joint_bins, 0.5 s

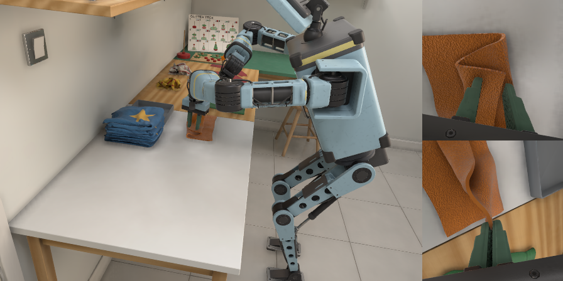R joints 128 33 -111 119 56 -73 6, 524 -120 100, 51 -1 -86, 86 -1 51, 3. L joints 112 15 -97 80 82 -78 -38, 556 45 33, 4 -1 -100, 97 -25 4, 29. Torso joints 372. Base. Camera 334 1334 691, 9 -87 -49, -98 -15 9

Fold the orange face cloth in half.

128 128 128 128 128 128 128 0 125 127 127 125 126 130 127 67 128 128 128 128
